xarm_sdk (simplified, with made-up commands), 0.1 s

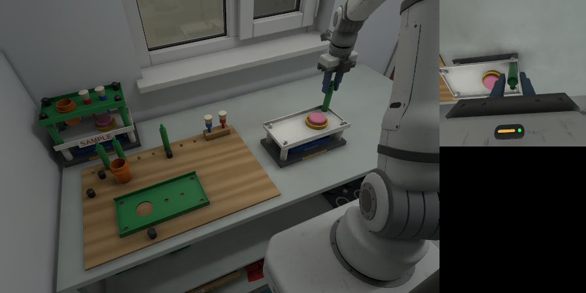R 528 -254 178, -1 0 -100, -1 -100 0, 32. Base. Camera -70 375 674, 68 -25 -69, -38 -92 -5
arm.set_servo_cartesian([528.0, -254.4, 177.8, -179.8, 0.4, -0.7])
arm.set_gripper_position(245)
base.move(0.0, 0.0, 0.0)

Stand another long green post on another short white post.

arm.set_servo_cartesian([528.4, -248.3, 220.0, -180.0, 0.1, -0.4])
base.move(-0.1, 0.0, 0.0)
